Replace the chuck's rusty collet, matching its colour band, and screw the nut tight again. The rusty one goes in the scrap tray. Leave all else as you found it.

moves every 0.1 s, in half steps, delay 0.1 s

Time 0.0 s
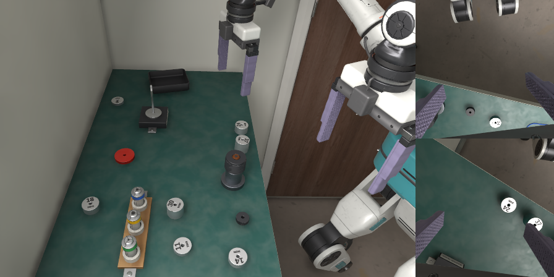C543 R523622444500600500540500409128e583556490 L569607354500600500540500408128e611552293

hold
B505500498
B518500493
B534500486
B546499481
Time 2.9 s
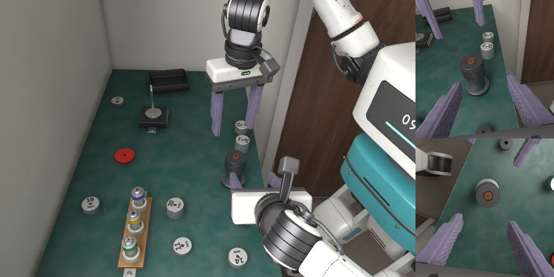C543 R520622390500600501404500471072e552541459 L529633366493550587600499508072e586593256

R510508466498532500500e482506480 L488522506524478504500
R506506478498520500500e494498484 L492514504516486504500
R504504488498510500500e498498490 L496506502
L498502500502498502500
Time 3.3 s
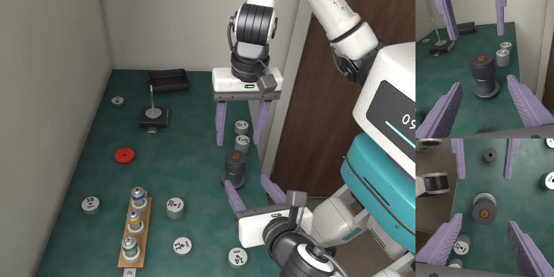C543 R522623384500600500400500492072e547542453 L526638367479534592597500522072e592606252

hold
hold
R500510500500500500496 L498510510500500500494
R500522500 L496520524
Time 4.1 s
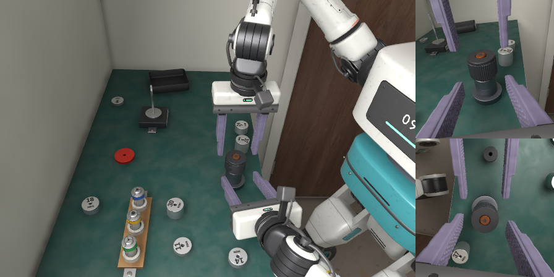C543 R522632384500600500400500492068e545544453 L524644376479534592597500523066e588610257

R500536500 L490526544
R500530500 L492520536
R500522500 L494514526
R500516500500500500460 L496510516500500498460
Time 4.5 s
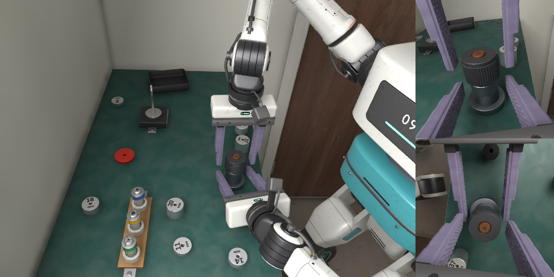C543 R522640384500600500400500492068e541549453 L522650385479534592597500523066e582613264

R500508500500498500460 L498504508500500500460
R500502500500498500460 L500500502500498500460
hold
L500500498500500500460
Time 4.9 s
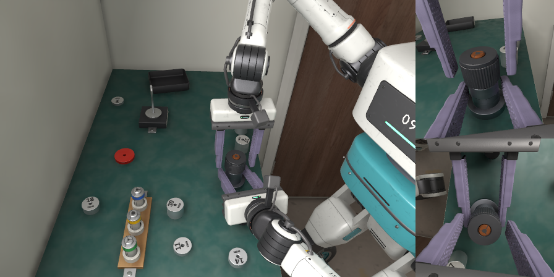C543 R522641384500600500400500491057e541549453 L522650387478534591597500523042e580614266

R500498500500500500460 L500502498500500500490
R500498500500500500490 L500502498500500500490
R500498500500500500490 L500502498500500500490
R500498500500500500490
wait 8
R500496500500488500500
R500496500500472500500
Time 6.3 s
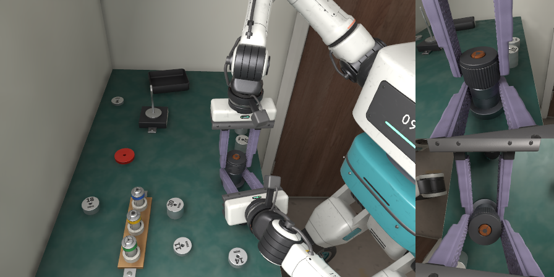C543 R523641384500600500400500492049e541549453 L522650387478534592597500523042e580614266

R500496500500450500500
R500496500500428500500 L500502498498502500500
R500496500500410500500e488524510
R500496500500398500500
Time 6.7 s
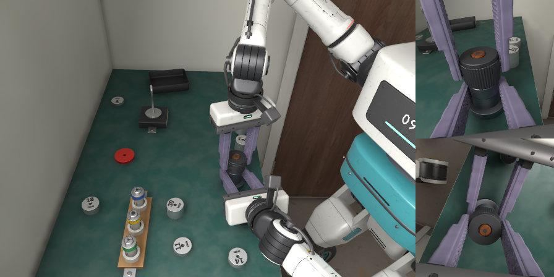C543 R522641384500600500409500459049e540551453 L522650387478534591597500524042e580614265

R500496500500394500500
R502496500500394500500e490522508
R502496500500394500500
R502496500500394500500
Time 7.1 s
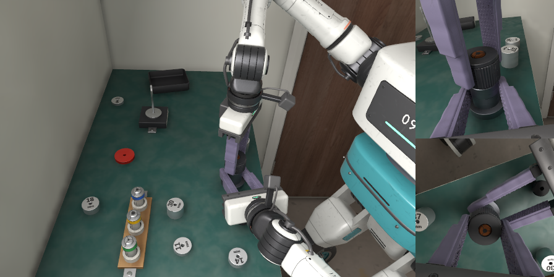C543 R522641383500600500464500407049e537556455 L522650387478534591597500523042e580614266

R502496500500394500500e492520506
R502496502500394500500
R502496502500394500500
R502496502500394500500e502498500
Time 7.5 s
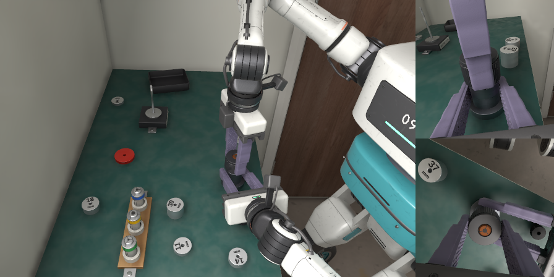C543 R522641383500600500541500409049e536561457 L522650387478534591597500523042e580613266

R502498502502394500500
R502498502502394502500e502496500
R500498502500394500500
R500498502500394500500
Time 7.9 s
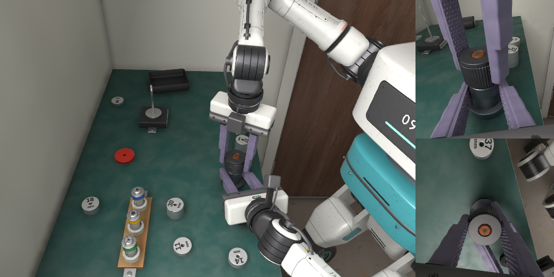C543 R523641383500600500594500466049e535561456 L522650387478534591597500523042e580614266

R500498502500394500500e502496500
R500498502500394502500
R500498502500394502500
R498498502500394500500e502496500
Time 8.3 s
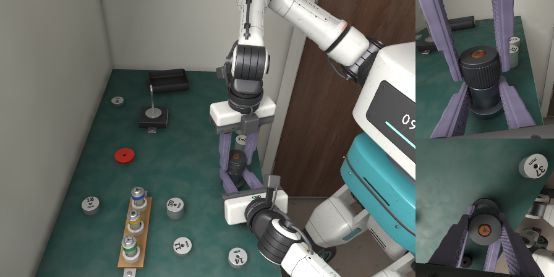C543 R523641383500600500590500543049e535561457 L522650387478534591597500523042e580613266

R498498502500394500500
R498498502500394502500
R498498502500394502500e504492500
R498498502500394500500
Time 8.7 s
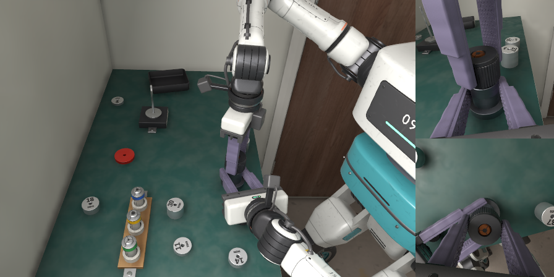C543 R523641383500600500532500595049e535562457 L522650387478534591597500523042e580614266

R498498502500394500500
R498498500500394500500e502496500
R498498500500394500500
R498498500500402500510
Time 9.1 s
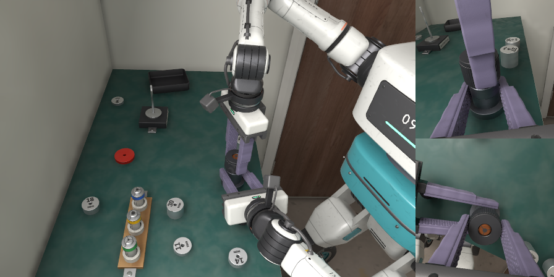C543 R523641383500600500455500589049e535561457 L522650387478534591597500523042e580614266

R498498500500438500500
R498498500500476500500
hold
R500498500
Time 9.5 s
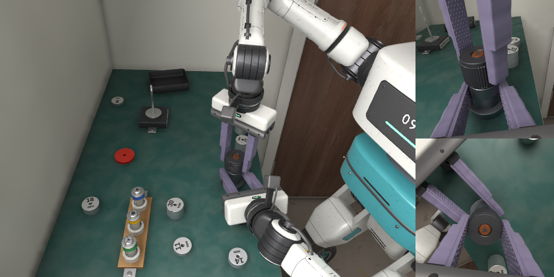C543 R523641384500600500419500558055e535562457 L522650387478534591597500523042e580614266

hold
hold
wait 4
R500502500
hold
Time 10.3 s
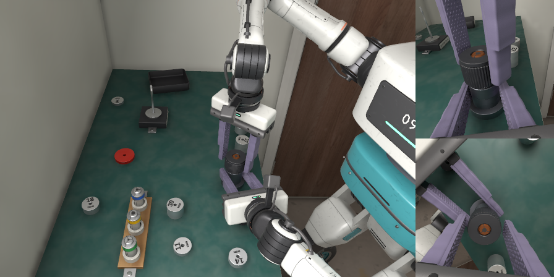C543 R523640384500600500419500558059e535562457 L522650387478534591597500523042e580614266

hold
hold
R500500500500546500500
R500500500500594500500
R500500498500610500500
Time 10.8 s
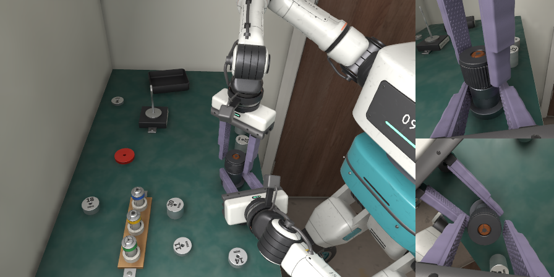C543 R523641384500600500427500568059e535561457 L522650387478534591597500523042e580613266

R500500498500610500500
R500500500500612500500e508484496
R500500500500612500500
R500500500500610500500
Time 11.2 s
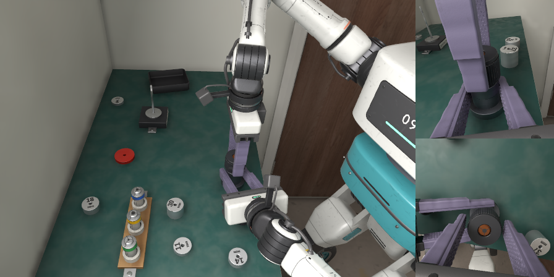C543 R523641384500600500502500600059e537556455 L522650387478534591597500523042e580613266

R500500500500610500500
R500500500500612500500
R500500500500612500500e502494498
R500500500500610500500
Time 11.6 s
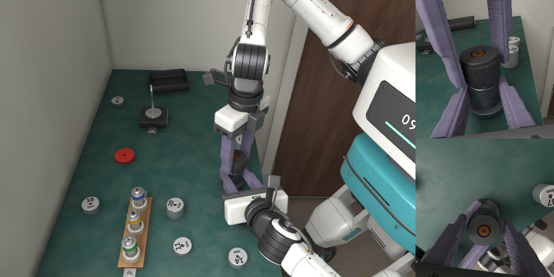C543 R523641384500600500575500566059e540551453 L522650387478534591597500523042e580614266

R500500500500610500500e500500500
R500498498500612500500e500502500
R500500500500612498500e498504502
R500500500500610500500e500500500
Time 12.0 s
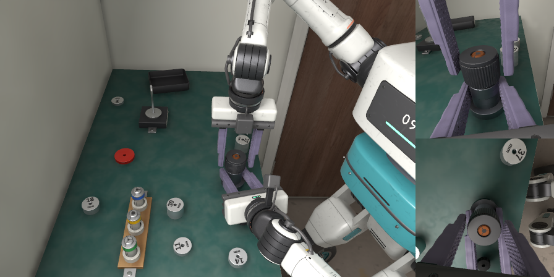C543 R523641383500600500599500489059e540551453 L522650387478534591597500523042e580613266

R500500500500610500500e498502500
R500500500500612500500e500500500
R500500500500612500500e498502500
R500500500500610500500e500500500
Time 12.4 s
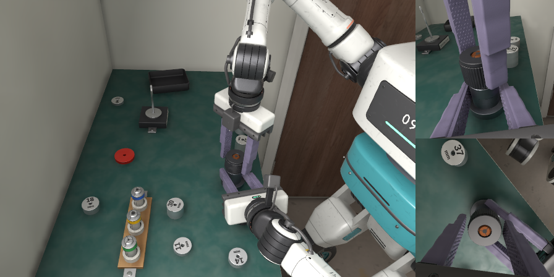C543 R523641384500600500558500419059e540551454 L522650387478534591597500523042e580613266

R500500500500610500500e500502502
R500500500498612500500e500500500
R500500500498612500500e498504502
R500500500500612500500e500500500
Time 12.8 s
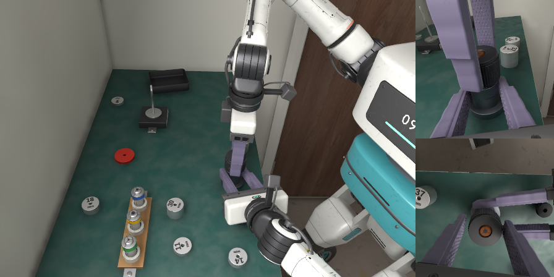C543 R523641384500600500479500402059e540551454 L522650387478534591597500523042e580613266

R500502500500610498500e502494496
R498500498500610500500e500498498
R500500500500604500460
R500500500500566500460
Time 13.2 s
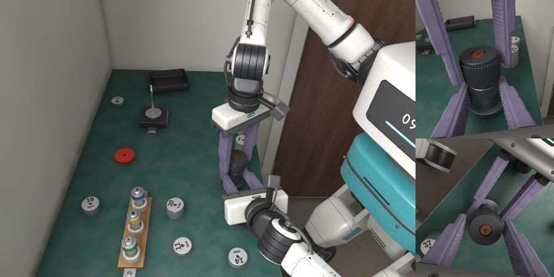C543 R523641383500600500414500449059e540551453 L522650387478534591597500523042e580613266

R500500500500522500460
hold
R500500500500492500460
R500500500500454500490
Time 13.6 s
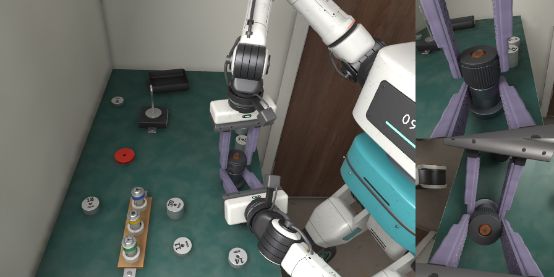C543 R523641384500600500403500476048e541550453 L522650387478534591597500523042e580613266

R500500500500412500490e488526514
R500500500500392500490
R500500500500390500500
R500500500500390500500e490524510
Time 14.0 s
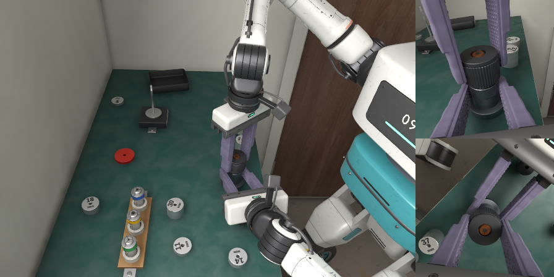C543 R522641383500600500429500429048e539554454 L522650387478534591597500523042e580613266

R502500500500388500500
R502500500500388500500
R502500502500390500500e490522508
R502500502500390500500
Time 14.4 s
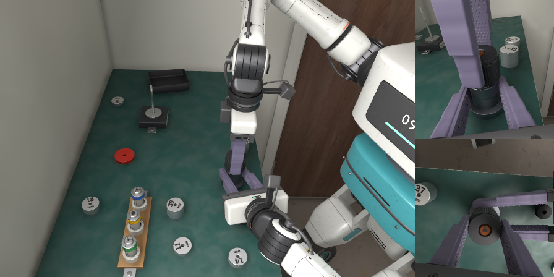C543 R522641383500600500505500400048e537558456 L522650387478534591597500523042e580613266

R502500502500388500500
R500500502500388500500e500502500
R500500502500388500500
R500500502500388500500e504494500
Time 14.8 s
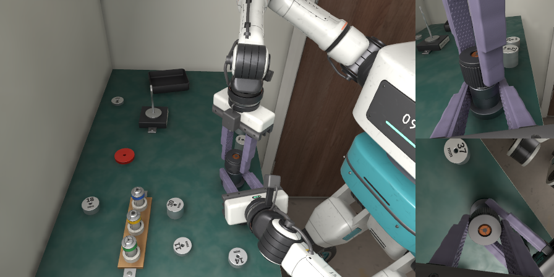C543 R523640383500600500577500436048e535561457 L522650387478534591597500523042e580613266

R500500502500390500500
R500500502500390500500
R500500502500388500500e500500500
R500500502500388500500
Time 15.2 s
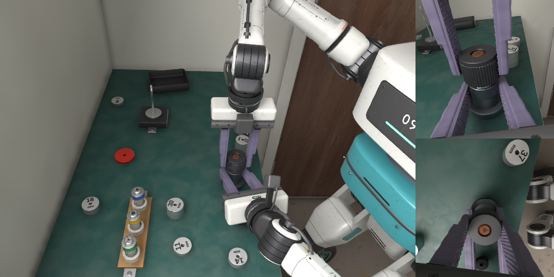C543 R523640383500600500599500514048e535561457 L522650387478534591597500523042e580613266

R500500502500390500500
R500500502500390500500e504494500
R500502502500388502500
R498502502500388502500e502498502
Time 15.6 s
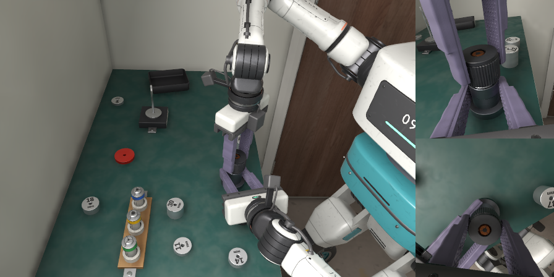C543 R523640383500600500556500583048e535561456 L522650387478534591597500523042e580614266

R498502502500388500500
R498502502500388500500
R498502502500390500500e502498502
R498502502500390500500
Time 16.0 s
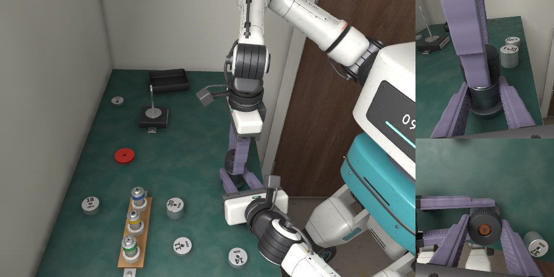C543 R523640383500600500476500597048e535562457 L522650387478534591597500523042e580614266

R498502500500396500511
R498502500500434500500
R500502500500476500500
hold
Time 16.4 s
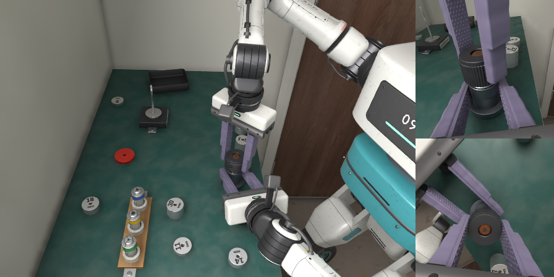C543 R523640383500600500420500560048e535562457 L522650387478534591597500523042e580614266

R500500500
hold
hold
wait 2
R500500500500546500500
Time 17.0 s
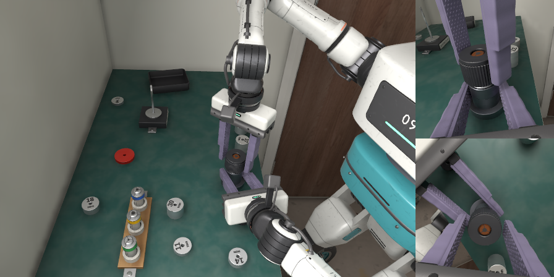C543 R523640384500600500419500558059e535562457 L522650387478534591597500523042e580614266

R500500500500592500500
R500500498500610500500
R500500498500610500500
R500500500500610500500
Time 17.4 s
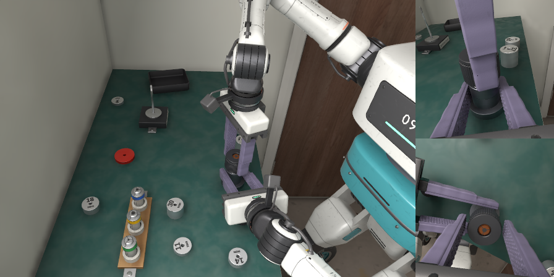C543 R523641383501600500470500595059e536559456 L522650387478534591597500523042e580614266

R500500500500612500500
R500500500500612500500
R500500500500610500500e510480494
R500500500500610500500
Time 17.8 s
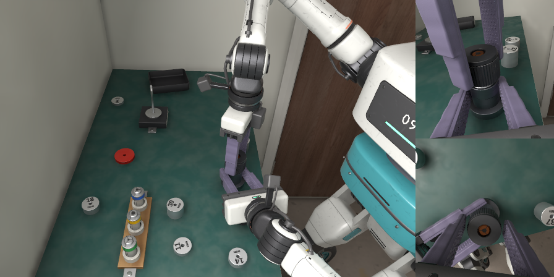C543 R523640384500600500551500586059e539553454 L522650387478534591597500523042e580614266

R500500500500612500500e502494496
R500500500500612500500e500498498
R500502500500610500500e498504500
R500500500500610500500e500500498
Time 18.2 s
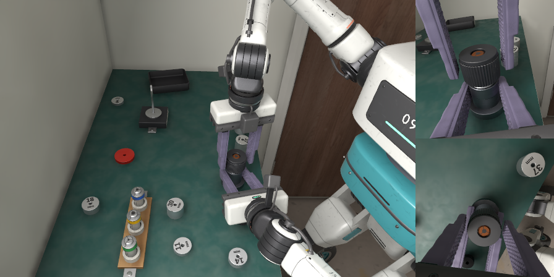C543 R523640384500600500598500520059e540551454 L522650387478534591597500523042e580613266

R500500500500612498500e498504500
R500500500500612500500e500498498
R500500500500612500500e498504500
R500500500500610500500
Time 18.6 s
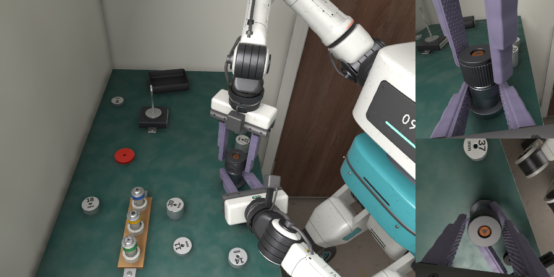C543 R523641384500600500581500441059e540551454 L522650387478534591597500523042e580613266

R498500500500610498500e500500500
R500498500500612500500e498502500
R500500500500612500500e498504502
R500500498500610500500e500498500
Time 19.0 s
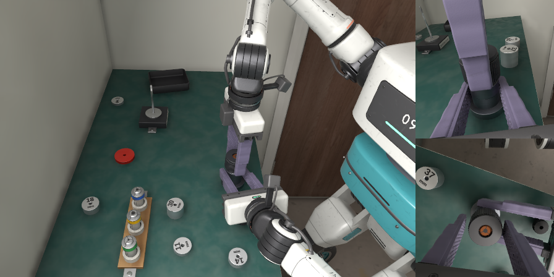C543 R523640384500600500510500401059e540551453 L522650387478534591597500523042e580613266

R500502500498610500500e500502502
R500500500498612500500e502500502
R500500500500612500500e500502502
R500500500500612500500e500500498
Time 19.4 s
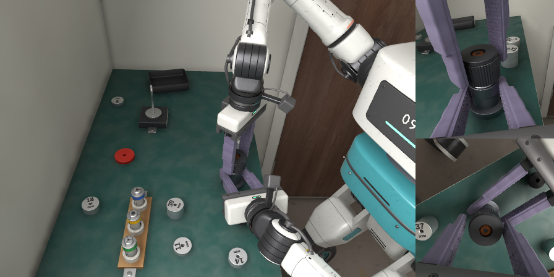C543 R523640384500600500433500425059e540551454 L522650387478534591597500523042e580613266

R500500500500604500460
R500500500500564500460
R498500498500522500460
hold
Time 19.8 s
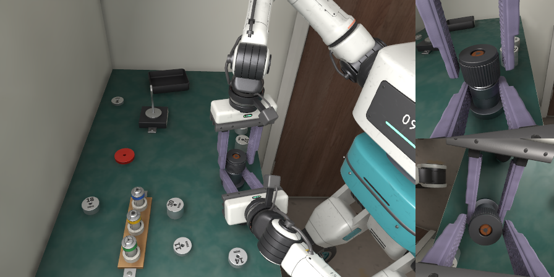C543 R523640384500600500403500476059e541549453 L522650387478534591597500523042e580613266

R500500500500492500460
R500500500500454500490
R500500500500412500490e486526512
R500500500500392500490
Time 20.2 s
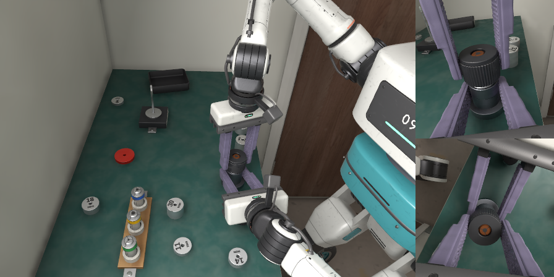C543 R523640383500600500411500454049e540550453 L522650387478534591597500523042e580613266

R500500500500390500500
R500500500500390500500e490526510
R500500500500388500500
R500500502500388500500
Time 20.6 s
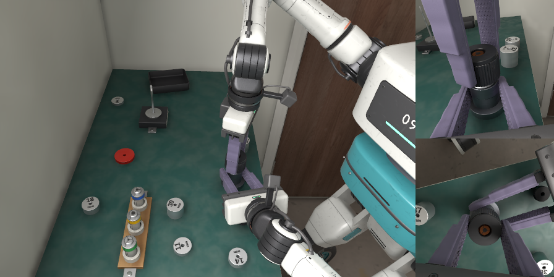C543 R523640383500600500474500404049e538556455 L522650387478534591597500523042e580613266

R500500502500388500500e490522506
R500500502500390500500
R500500502500390500500
R500500502500388500500e500500500
